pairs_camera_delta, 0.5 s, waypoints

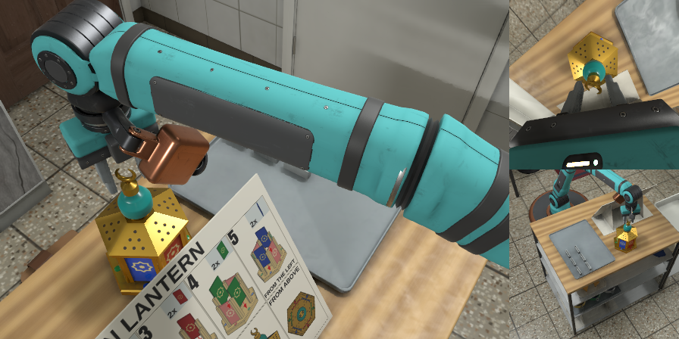R -185 9 711, 2 64 77, 82 -44 36, 41. Base. Camera 1581, -2 -64 -77

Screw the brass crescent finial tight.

position x=-1 y=+0 z=+0 rotation rx=-0.3 ry=-5.5 rz=-6.8 grip=-40 | base forward=+0 left=+0 turn_left=+0.0
